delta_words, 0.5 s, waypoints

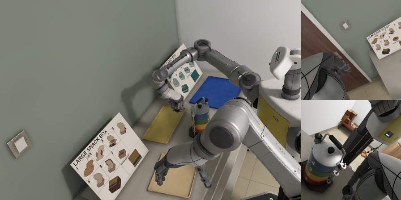R 8 971 1283, -1 100 1, 91 1 -42, 10, tips 15 32 134, 16 68 136, 7 48 68, -11 46 61. L 1 602 489, 0 100 1, 95 0 -31, 104, tips 9 10 133, 25 -112 135, 6 -113 135, -11 -113 131. Base. Camera 1995, -9 56 82, 99 15 0

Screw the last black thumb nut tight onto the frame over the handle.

R right 87 up 17 near 4 ccw 4 tipright 1 close 10t500509498i501491498m500501500r500501499 L right 0 tipaway 0 B500500500
